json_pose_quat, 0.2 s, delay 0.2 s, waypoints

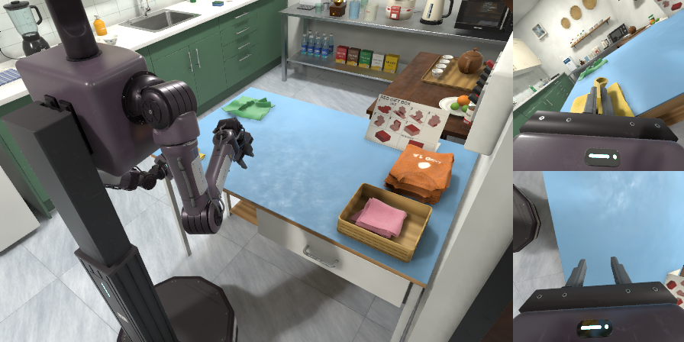R 445 -155 936, 40 0 -91, 91 -1 40, 46. L 437 181 850, 99 -13 0, -10 -78 -62, 6. Base. Camera -403 -780 1739, 64 44 -63, 53 -85 -6
{"right": {"position": [0.445, -0.155, 0.936], "rotation": [0.146, 0.694, 0.689, 0.146], "gripper": 0.046}, "left": {"position": [0.437, 0.181, 0.850], "rotation": [0.188, -0.653, 0.273, -0.681], "gripper": 0.006}, "base": [0.000, 0.000, 0.000]}

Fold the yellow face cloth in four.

{"right": {"position": [0.445, -0.154, 0.936], "rotation": [0.142, 0.694, 0.691, 0.148]}, "left": {"position": [0.437, 0.181, 0.851], "rotation": [0.189, -0.653, 0.275, -0.680], "gripper": 0.046}}
